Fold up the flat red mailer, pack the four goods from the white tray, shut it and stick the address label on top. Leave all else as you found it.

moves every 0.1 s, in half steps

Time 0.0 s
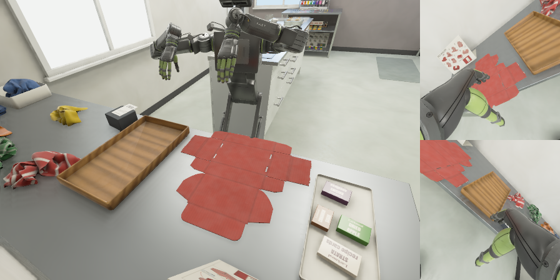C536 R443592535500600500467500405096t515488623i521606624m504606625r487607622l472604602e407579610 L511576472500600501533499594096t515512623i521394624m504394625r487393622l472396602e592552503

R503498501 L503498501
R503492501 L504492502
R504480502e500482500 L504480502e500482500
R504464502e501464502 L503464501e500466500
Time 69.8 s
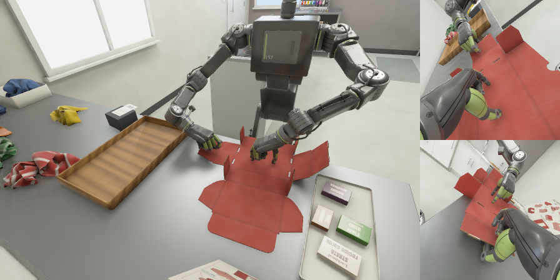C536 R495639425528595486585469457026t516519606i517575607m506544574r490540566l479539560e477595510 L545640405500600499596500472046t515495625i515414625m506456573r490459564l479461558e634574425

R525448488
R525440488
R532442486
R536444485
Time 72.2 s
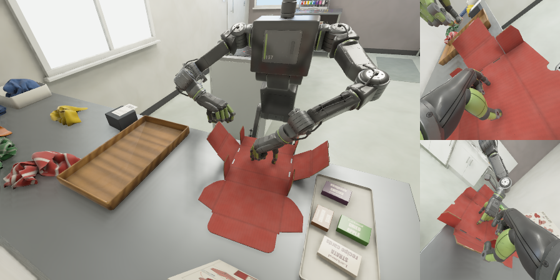C536 R508606427518596480587475458024t516520606i517574607m506544574r490540566l479539559e469585514 L545640405500600500596500472046t516496625i515414625m506456573r490459564l479461558e634574425

R565518557485504527500t500501500i500499500m500500501
R566516554485504527500t500502500i500496499m500500499
R566516554484504526500i500499500m500500501l500500501
R564518556484502526500t500502500i500496500m500500499l501500500
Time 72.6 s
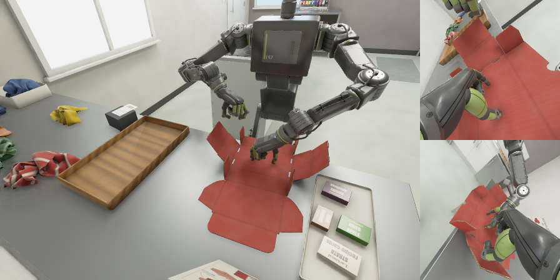C536 R521610439497595468589488456020t516522606i517571607m506544574r490541566l478539559e466587525 L545640405500600499596500472046t515496625i515414625m506456573r490459564l479461558e634574425

R562520552484502526500t501500500i500500501m500500501
R551524540487502523500t500502500i500498500m500500499
R536532524491502518500t500499500i500500501m500500501
R518542505493502512500t500501500
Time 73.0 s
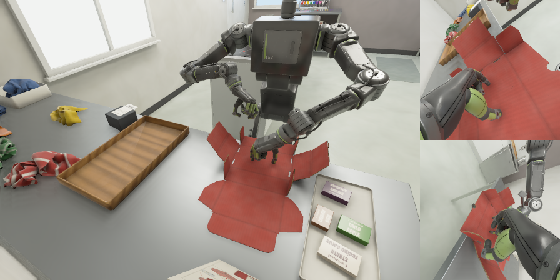C536 R532616448481589459590499456018t516523606i517570608m506544574r490541566l479539559e467591527 L545640405500600499596500472046t515495625i515414625m506456573r490459564l479461558e634574425

R503548491i500501500
R498532489
hold
hold
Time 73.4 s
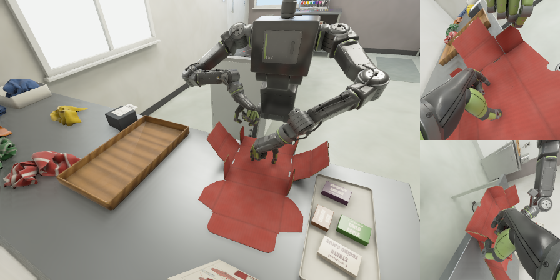C536 R532623446479588458589500455018t517524606i517570608m506544575r490541566l479539559e469594528 L545640405500600499596500472046t515495625i515414625m506456573r490459564l479461558e634574425

hold
hold
hold
R499500496
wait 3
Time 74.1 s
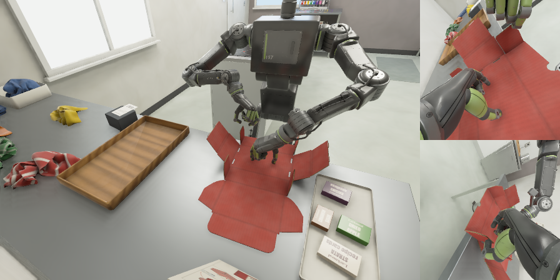C536 R532623446479588458589500455018t517524606i517570608m506544575r490541566l479539559e469594528 L545640405500600499596500472046t515495625i515414625m506456573r490459564l479461558e634574425

R496516493t500501500i500498499m500500499
R491534487t500504500i500496499m500500497r500500498l500500499
R492540484t500501500i500499500m500500499r500499500l500500501
R493536486t500503500i500498500m500500499r500500499l500500499
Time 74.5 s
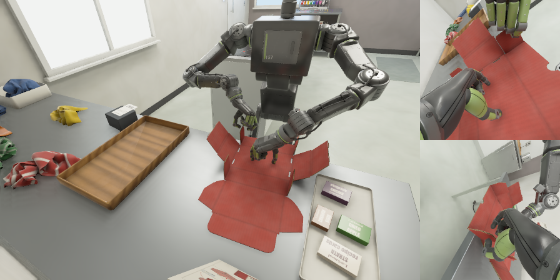C536 R530629443479588458589500455015t517526606i517568607m506544572r490540565l479539559e470596529 L545640405500600499596500472046t515495625i515414625m506456573r490459564l479461558e634574425

R494522492t500499500m500500502r500500501l500500501
Rt500502499i500497499m501500500r500500499l500500499
R502500499t500499500i500499500m500500501r500500501l500500501
Rt501503499i501497499m500500499r500500499l500500499
Rt501503501i500496501m499500501r500500501l500500501
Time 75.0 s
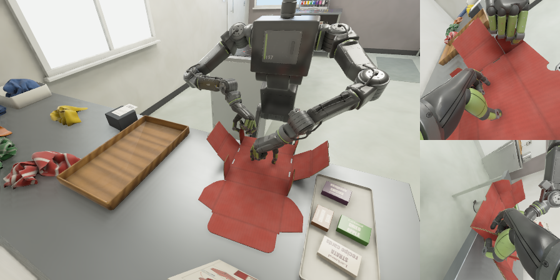C536 R529632442479588458589500455013t517527606i518566607m506543573r490540565l479539559e470597529 L545640405500600499596500472046t515495625i515414625m506456573r490459564l479461558e634574425

Rm500500501
Rt500503501i500496501
Rt500503500i501495500
Rt500503500i501495500
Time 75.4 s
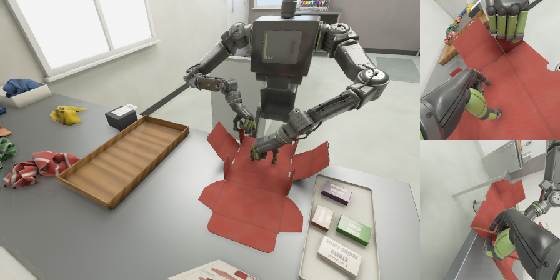C536 R529632442479588458589500455006t517531607i518561608m506543574r490540566l479539560e470597529 L545640405500600499596500472046t515495625i515414625m506456573r490459564l479461558e634574425

Rt500501500i501495500
Rt500497500i500495500
Ri500495500
Ri500495500
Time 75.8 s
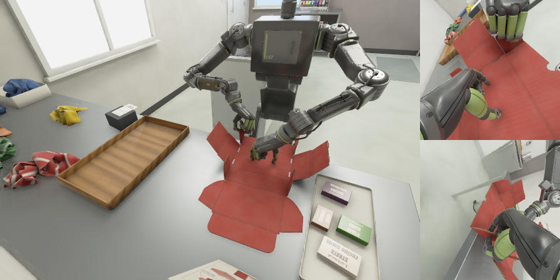C536 R529632442479588458589500455004t517530606i519555608m506543574r490540566l479539560e470597529 L545640405500600499596500472046t515495625i515414625m506456573r490459564l479461558e634574425

Rt500501500i500500499
Rt500505499i500498498m500500499r500500499l500500499
Rt500505500i500498500m499500500r499500500l501500500
Rt500505500
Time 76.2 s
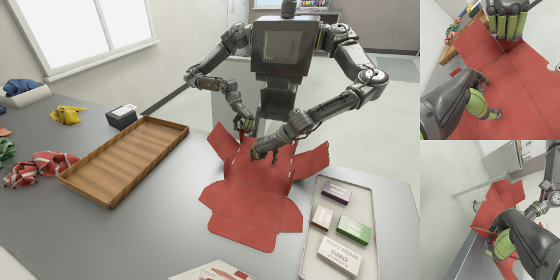C536 R529632442479588458589500455000t517533606i519553607m506543574r490540565l479539559e470597529 L545640405500600499596500472046t515495625i515414625m506456573r490459564l479461558e634574425

Rt500505500m500500501r500500501
Rt500501499i500500499m501500500
R501498497t501503498i501497498m500500498r500500498l500500498
R498490482511500495500t501505497i501495497m500500497r500500497
R495480467524500489500m500500497l500500497
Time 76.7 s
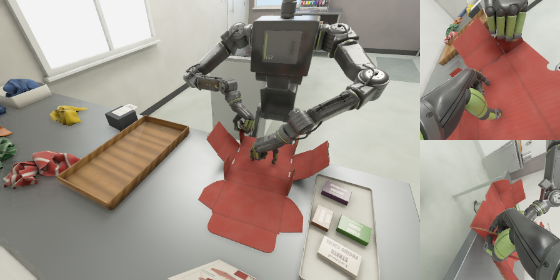C536 R529631441480590461589500455000t518535606i520551607m506544573r490540564l479539558e471596527 L545640405500600499596500472046t515495625i515414625m506456573r490459564l479461558e634574425

R492478457527500486500t500507497i501495498m500500497r500500497l501500497
R490480453527500486500m500500497r500500497
R486488451529500485500m500500497l501501498
R485494450528500484500m500500497r500500497l500500498
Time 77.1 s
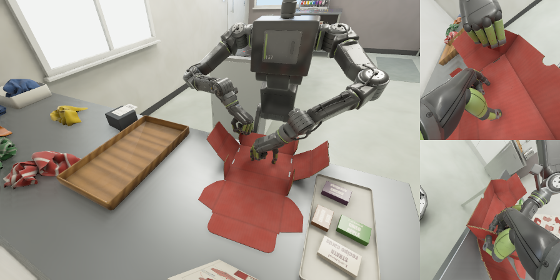C536 R527628433490598481590501456000t519535607i520549607m506545570r490540561l479540555e473592514 L545640405500600499596500472046t515495625i515414625m506456573r490459564l479461558e634574425

R484502451526502485500m500500497l500500498
R483510454527502486500t499508496m500500497r500501497l500500498
R484518458529500485500m500500497l500501498
R486522461527500486500m500500497r500501498l500501498
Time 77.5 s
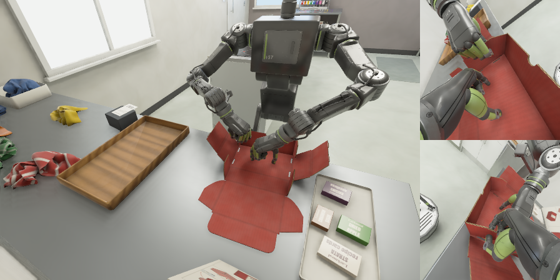C536 R525630425501600503590500456000t519536606i520550607m506545567r490541558l479540553e479590502 L545640405500600499596500472046t515495625i515414625m506456573r490459564l479461558e634574425

R489524469524500489500i500496497m500500497r500501498
R492522477519500492500t499505498r500501499
R494514487511502495500t500501499i500499499m500500501r500500501
Rt500499500i500501500l500500501
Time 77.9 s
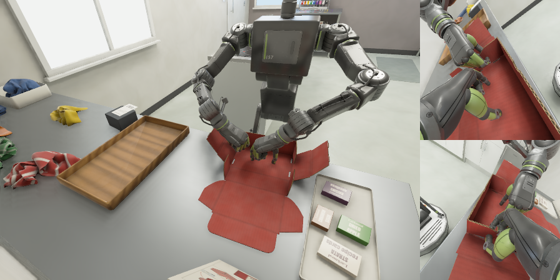C536 R523635421508598517590500456000t519536606i520550607m506545564r490541557l478541552e486589494 L545640405500600499596500472045t515495625i515414625m506456573r490459564l479461558e634574425

R498500497t500496501i500503501
Rt500495501i500505501
Rt499491500i499514500m500499504r500500503l501499503
Rt499496500i498511500m500499505r500500504l500499504
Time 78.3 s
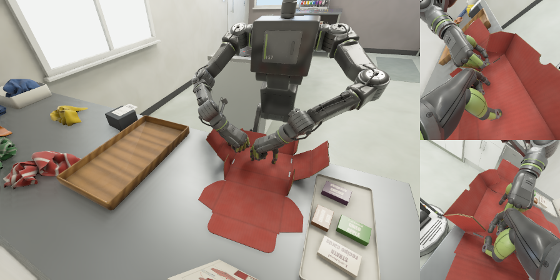C536 R523635420508598517589500455005t519530607i520556608m506545566r491541558l478540553e486589494 L545640405500600500596500472046t515495625i515414625m506456573r490459564l479461558e634574425

Rt499499500m500500506r500499503l500499503
R500494500t499499500i498505500m500500505r500500502
R500464500497500502500i499503500r499500502l500500502
R499432498491500504500t499496500i499505500m500499502l500500503
